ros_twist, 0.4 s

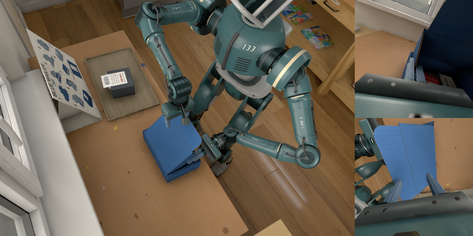R 447 34 225, -1 0 -100, 97 -26 -1, 64. L 477 151 98, 97 -20 -16, -19 -98 8, 2. Base. Camera 880 406 1156, -40 -35 -85, -72 69 6

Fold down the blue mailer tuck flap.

right_twist: {linear: {x: -0.033, y: 0.007, z: -0.100}, angular: {x: 0.00, y: 0.00, z: 0.00}}
right_gripper: {position: 0.064}
left_twist: {linear: {x: 0.000, y: 0.000, z: 0.000}, angular: {x: 0.00, y: 0.00, z: 0.00}}
left_gripper: {position: 0.000}
cmd_vel: {linear: {x: 0.000, y: 0.000}, angular: {z: 0.000}}
